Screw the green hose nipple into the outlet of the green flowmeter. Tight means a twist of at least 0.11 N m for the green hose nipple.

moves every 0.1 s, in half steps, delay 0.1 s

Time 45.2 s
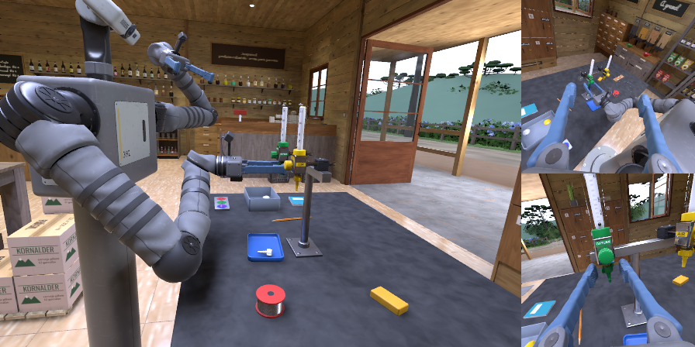C513 R519542457600500506506500400044e460574376 L444472496568533434434488426124e437510585

R499500494
R496500489
R494502487500498500500
R494502487
R494500491
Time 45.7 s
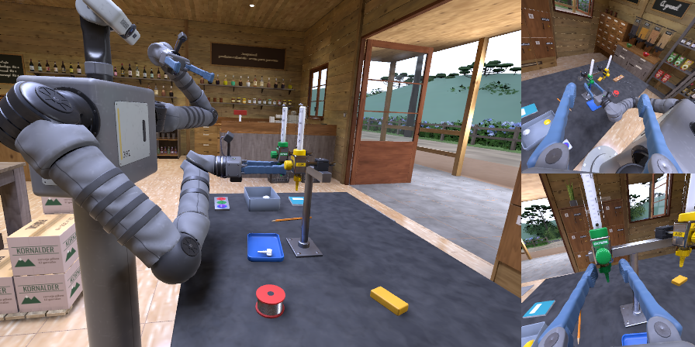C513 R519542455600500506506500400044e460574373 L444472496568533434434488426124e437510585

R491500492
R489500492
R487500492
R487500492
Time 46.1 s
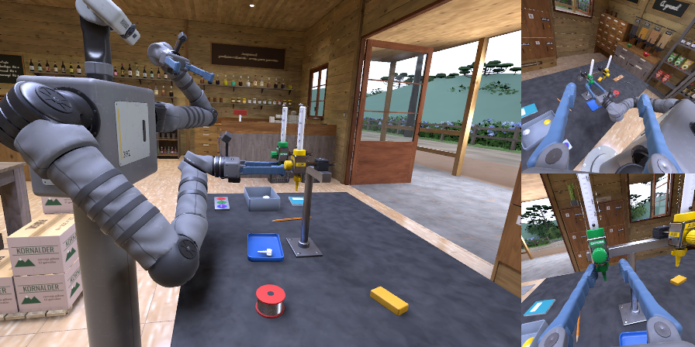C513 R517542454600500507507500400044e459575372 L444472496568533434434488426124e437510585

R488500490
R488500486
R491500482
R498500479
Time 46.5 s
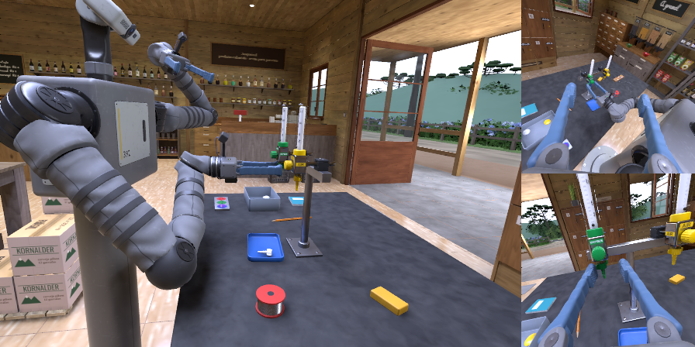C513 R515543453600500508508500400045e458576371 L444472497568533434434488426124e436510585

R502498478
R500500498500500500500
R502500502500502500500
hold
